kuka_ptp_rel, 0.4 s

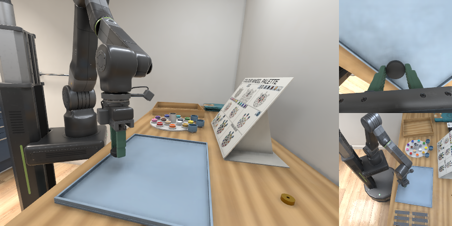R joints 61 33 91 0 56 -78, 229 -438 55, 0 0 -100, 29 -96 0, 38. Torso joints 355. Camera 227 -847 249, 32 92 -22, 95 -32 5

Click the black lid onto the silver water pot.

PTP_REL {A1 -5.17, A2 -3.70, A3 2.54, A4 -0.04, A5 1.14, A6 5.19}
GRIP(0.2)
